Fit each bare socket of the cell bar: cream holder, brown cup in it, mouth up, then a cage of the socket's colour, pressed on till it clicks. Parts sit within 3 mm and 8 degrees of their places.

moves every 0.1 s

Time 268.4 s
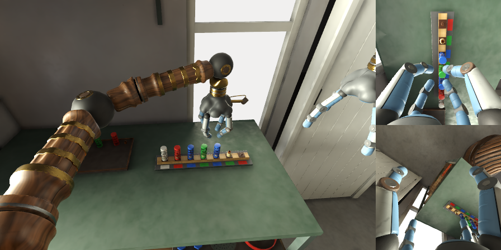C537 R625588363500600500400500510195t500390679i609500679m500609679r391500679e664540268 L526623399500600501576501435039t500529679i530500679m500470679r470500679e431570355

L445501507e458503494
L446503506e460504493
L445504506e461504491
L445504506e462507489
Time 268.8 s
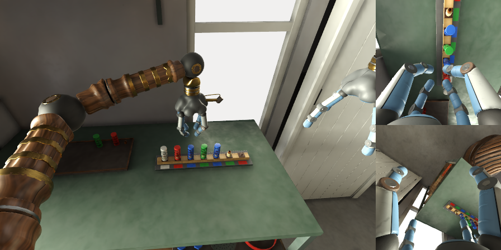C537 R625588363500600500400500510195t500390679i609500679m500609679r391500679e664540268 L505624402500600501576501435039t500529679i530500679m500470679r470500679e411571351

L445504506e462507487
L445504506e465504487
L445505506e466505486
Re499501504 L445503507e468505485
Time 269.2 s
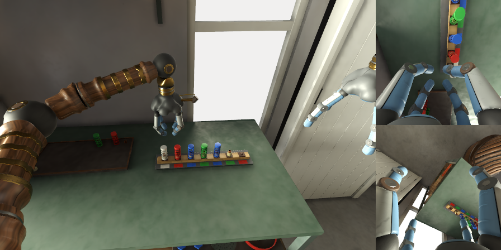C537 R626587363500600500400500510195t500390679i609500679m500609679r391500679e664539268 L478625405500600501576501435039t500529679i530500679m500470679r470500679e394571344

L445502507e470504484
L446503506e471502483
L445506505e474504484
L445504506e475504483
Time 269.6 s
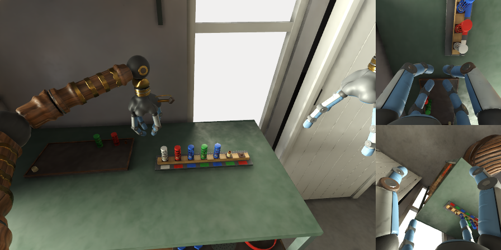C537 R626589363500600500400500510195t500390679i609500679m500609679r391500679e664540268 L454629408500600500576500435039t500529679i530500679m500470679r470500679e380575336

L446504506e477504483
L446504506e479502484
L445504506e480501484
L445503506e483502486
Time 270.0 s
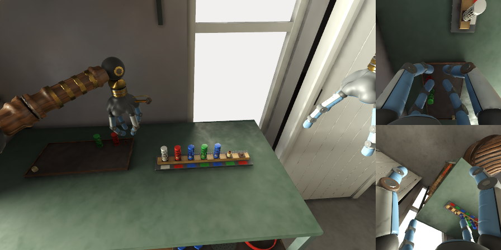C537 R626589363500600500400500510195t500390679i609500679m500609679r391500679e664540268 L431631411500600500576500435039t500529679i530500679m500470679r470500679e369576328

L446502507e485501486
L447504506e486501486
L447504506e488499488
L451504505
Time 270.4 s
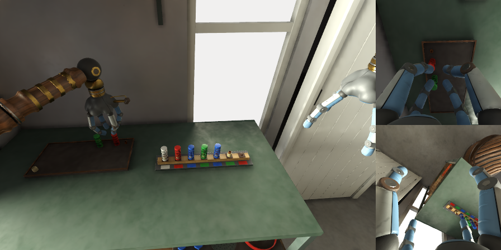C537 R626589363500600500400500510195t500390679i609500679m500609679r391500679e664540268 L410632414500600500576500435039t500529679i530500679m500470679r470500679e362577321

L458502505
L466502503
L474501502
L482500501e500496501
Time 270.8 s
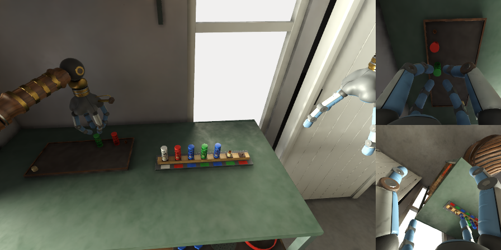C537 R626588363500600500400500510195t500390679i609500679m500609679r391500679e664540268 L391633416500600500576500435039t500529679i530500679m500470679r470500679e359577317

L489500500
hold
L500500499
hold
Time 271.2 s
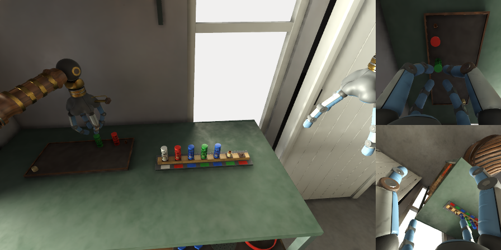C537 R626588363500600500400500510195t500390679i609500679m500609679r391500679e665540268 L388634417500600500576500435039t500529679i530500679m500470679r470500679e358576317

hold
L500499499
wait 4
L501499499
L502499499
hold
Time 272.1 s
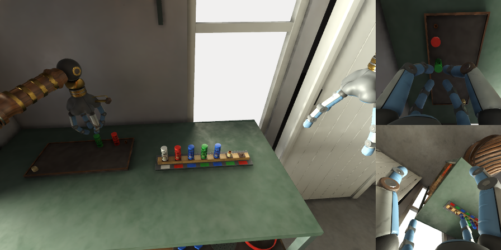C537 R626588363500600500400500510195t500390679i609500679m500609679r391500679e664540268 L389634417500600500576501435039t500529679i530500679m500470679r470500679e359576317

hold
hold
L500503499
L500507499
L500513499
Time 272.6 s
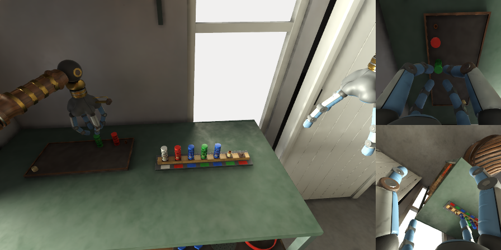C537 R626588363500600500400500510195t500390679i609500679m500609679r391500679e664540268 L389636417500600500576500435039t500529679i530500679m500470679r470500679e359577317

L500518499
L500520499
L500517499
L500512499
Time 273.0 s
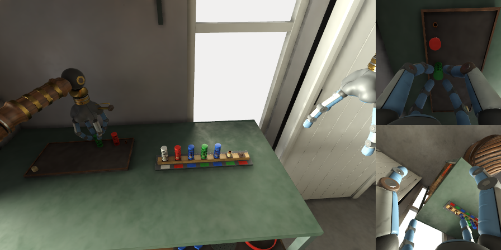C537 R626588363500600500400500510195t500390679i609500679m500609679r391500679e664540268 L389643417500600500576500435039t500529679i530500679m500470679r470500679e359582317

L500506499
L501502498
hold
L500500499
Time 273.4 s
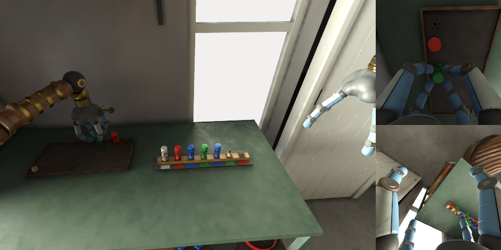C537 R626588363500600500400500510195t500390679i609500679m500609679r391500679e664540268 L389646417499600500576501435039t500529679i530500679m500470679r470500679e359583316

hold
hold
hold
Lt500494500i495500500m500506500r506500500
hold
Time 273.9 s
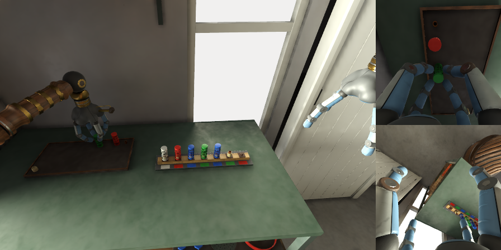C537 R626588363500600500400500510195t500390679i609500679m500609679r391500679e664540268 L389646417500600500576501435037t500528679i529500679m500471679r471500679e359584316

Lt500494500i494500500m500506500r506500500
Lt500494499i494500499m500506499r506500499
Lt500494500i494500500m500506500r506500500
Lt500494500i495500500m500506500r506500500
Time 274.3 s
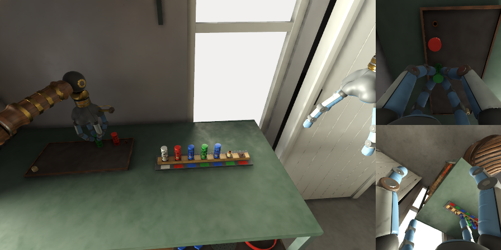C537 R626588363500600500400500510195t500390679i609500679m500609679r391500679e664540268 L389646417500600500576501435023t500521679i522500679m500478679r478500679e359584316

Lt500499499i499500499m500502499r502500499
Lt500492495i489500494m500512493r512500493
Lt500484490i479500487m500523486r522500486
L500499499t500479487i472500482m500530481r529500481
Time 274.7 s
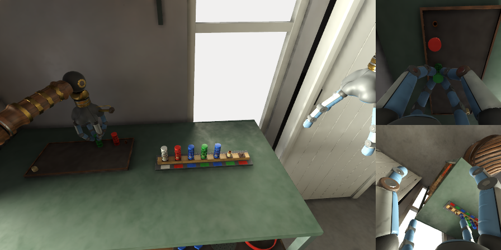C537 R626588363500600500400500510195t500390679i609500679m500609679r391500679e664540268 L389646417499600500576501435021t500520679i521500679m500479679r480500679e359584317

Lr528500482
hold
Lt500481489
hold
hold
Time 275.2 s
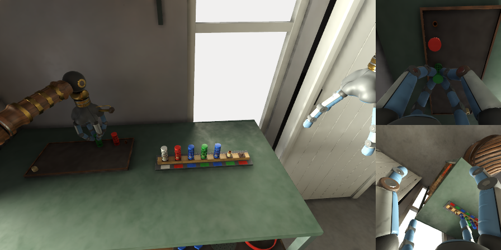C537 R626588363500600500400500510195t500390679i609500679m500609679r391500679e664540268 L389646417500600500576501435019t500519678i520500678m500479679r480500678e359584316

L500495499e502495503
L500489499e502491504
L501479499
L504471498
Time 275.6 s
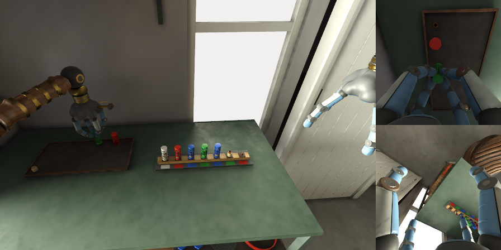C537 R626588363500600500400500510195t500390679i609500679m500609679r391500679e664540268 L389639417499600501576501435019t500519678i520500678m500479679r480500678e359580317

L512463497
L521459496e507480509
L533463495e510479512
L542470494
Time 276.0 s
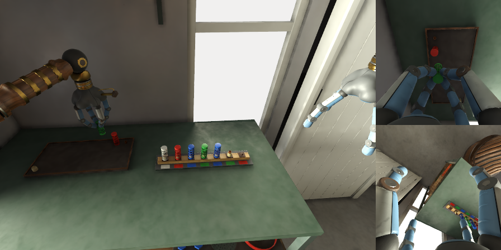C537 R626588363500600500400500510195t500390679i609500679m500609679r391500679e664540268 L401624416499600501576501435019t500519678i520500678m500479679r480500678e360572319

L548479493
L551486492e517495517
L553492492e518487517
L553495492e518481515
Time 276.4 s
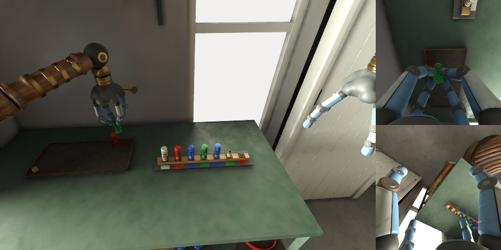C537 R626589363500600500400500510195t500390679i609500679m500609679r391500679e664540268 L423619413499600501576501435019t500519678i520500678m500479679r480500678e366568325

L553496492e521488518
L553496492e524497520
L553496492e526497520
L552498492e527500520
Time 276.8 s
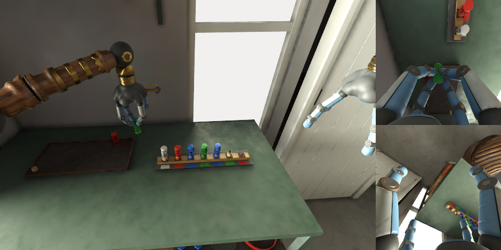C537 R626588363500600500400500510195t500390679i609500679m500609679r391500679e664539268 L447617409499600500576501435019t500519678i520500678m500479679r480500678e375563333

L553495492e529499520
L553496492e533498521
L552497492e533499520
Re499500504 L552495492i474501484m500529481r527500483e535498519
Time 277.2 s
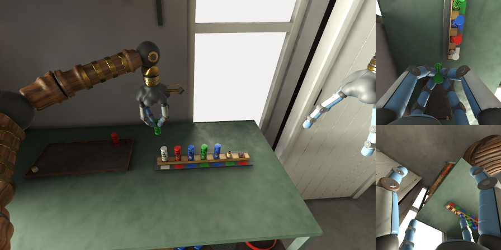C537 R625590363500600500400500510195t500390679i609500679m500609679r391500679e664541268 L470617407499600500576501435019t500519678i520500678m500479679r480500678e388564341

L552496491e537498518
L552498492e539499517
L553495492e540498516
L552496492e542499515
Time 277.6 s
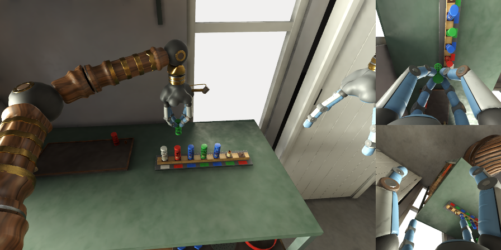C537 R625588363500600500400500510195t500390679i609500679m500609679r391500679e664540268 L491615404499600500576501435019t500519678i520500678m500480678r480500678e404560348

L552496492e543499513
L552496492e544498511
L552496492e547499510
L552497492e548500508
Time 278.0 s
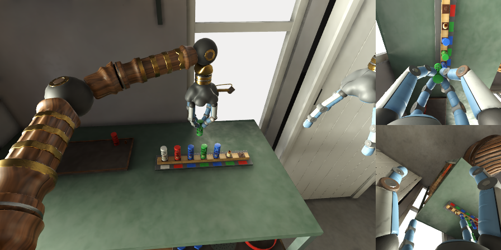C537 R625588363500600500400500510195t500390679i609500679m500609679r391500679e664540268 L517613401499600500576501435019t500519678i520500678m500480678r480500678e423559353

L551500491e548500506
L551504491e546502503
L549511492e547505502
L544520493
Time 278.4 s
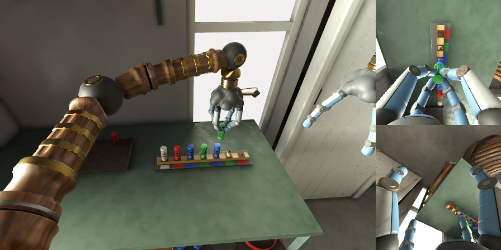C537 R625588363500600500400500510195t500390679i609500679m500609679r391500679e663540268 L540617398499600500576501435019t500519678i520500678m500480678r480500678e443559355

L533527494
L522531496
L511529498
L504525498e507512500
